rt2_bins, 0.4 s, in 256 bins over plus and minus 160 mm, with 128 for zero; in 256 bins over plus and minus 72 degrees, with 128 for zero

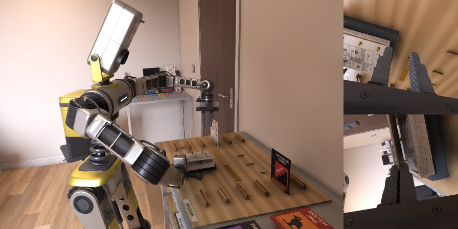R 337 85 83, 8 99 -15, 5 -15 -99, 1. L 437 328 178, -2 -29 -96, 93 34 -12, 26. Base. Camera 458 -946 604, -16 95 -27, 99 15 -5

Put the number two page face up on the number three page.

0 128 128 126 128 128 128 255 159 189 135 131 120 128 196 128 128 128
